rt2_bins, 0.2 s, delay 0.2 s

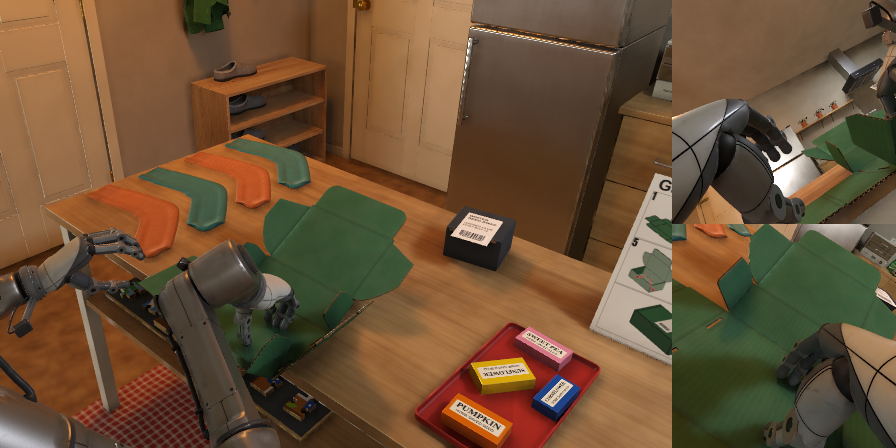R 603 -26 20, 0 15 -99, 100 9 1, 52, tips 13 17 134, 25 84 135, 7 85 135, -11 85 131. L 520 231 66, 83 -29 -47, -45 16 -88, 52, tips 13 -17 134, 25 -85 135, 6 -85 135, -11 -86 131. Base. Camera 65 -634 700, 67 55 -50, 65 -76 3

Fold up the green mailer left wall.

0 128 128 128 128 128 128 114 128 128 128 128 128 128 128 128 128 128 128 128 131 130 119 128 128 128 126 128 128 128 128 128 128 128 128 128 128 128 128 128 128 128
